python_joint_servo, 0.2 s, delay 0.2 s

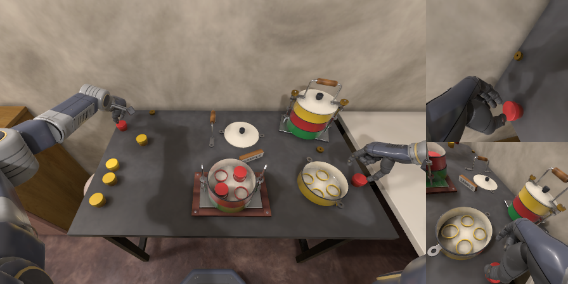R joints 83 65 -72 64 96 -81 -55, 444 -480 876, -9 15 -98, 84 54 0, 34, tips 15 13 125, 16 81 126, 7 44 74, -10 40 66, -22 39 59. L joints 35 79 -100 36 72 -37 -2, 722 406 845, 4 33 -94, -99 14 0, 20, tips 15 -29 124, 21 -64 126, 4 -64 126, -12 -65 121, -27 -67 109. Torso joints 559. Base. Head 0 50. Camera 111 -1 1416, 64 0 -77, 0 -100 0
right.servo_j([1.451, 1.130, -1.252, 1.125, 1.670, -1.411, -0.956])
right.gripper.move(0.034)
right.move_thumb(0.015, 0.013, 0.125)
right.move_index(0.016, 0.081, 0.126)
right.move_middle(0.007, 0.044, 0.074)
right.move_ring(-0.010, 0.040, 0.066)
right.move_little(-0.022, 0.039, 0.059)
left.servo_j([0.611, 1.376, -1.745, 0.624, 1.264, -0.642, -0.031])
left.gripper.move(0.020)
left.move_thumb(0.015, -0.029, 0.124)
left.move_index(0.021, -0.064, 0.126)
left.move_middle(0.004, -0.064, 0.126)
left.move_ring(-0.012, -0.065, 0.121)
left.move_little(-0.027, -0.067, 0.109)
torso.move(0.559)
base.move(0.000, 0.000, 0.000)
head.move(0.002, 0.871)

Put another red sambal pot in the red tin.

right.servo_j([1.372, 1.142, -1.228, 0.878, 1.684, -1.408, -1.130])
right.move_ring(-0.010, 0.040, 0.065)
right.move_little(-0.021, 0.039, 0.060)
left.servo_j([0.613, 1.377, -1.745, 0.626, 1.263, -0.643, -0.030])
left.move_thumb(0.016, -0.030, 0.124)
left.move_middle(0.004, -0.064, 0.125)
head.move(0.001, 0.871)
